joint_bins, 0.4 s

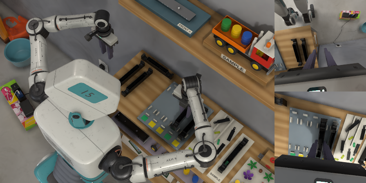R joints 99 40 -92 95 97 -93 49, 486 -191 67, 0 0 -100, 9 -100 0, 23. L joints 106 56 -89 104 103 -102 50, 439 276 131, 0 0 -100, -2 100 0, 36. Torso joints 247. Base. Camera -254 -656 1734, 35 37 -86, 70 -71 -2

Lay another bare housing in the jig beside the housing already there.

122 131 126 130 123 134 136 34 128 128 128 128 128 128 128 72 128 128 128 128
